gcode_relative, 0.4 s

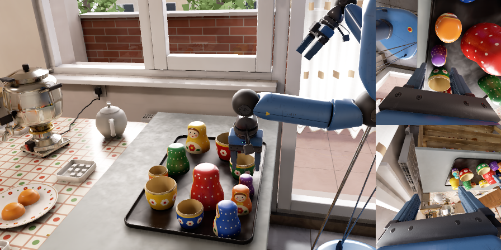R 407 -223 330, 47 39 -79, -64 77 0, 94. L 349 309 105, 8 -16 -98, 90 43 0, 58. Base. Camera -123 1113 676, 59 -69 -42, -77 -63 -5

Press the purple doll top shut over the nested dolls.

T2 G91 G1 X-2.7 Y3.0 Z-7.7 A-0.3 B0.0 C-0.6 S57.8
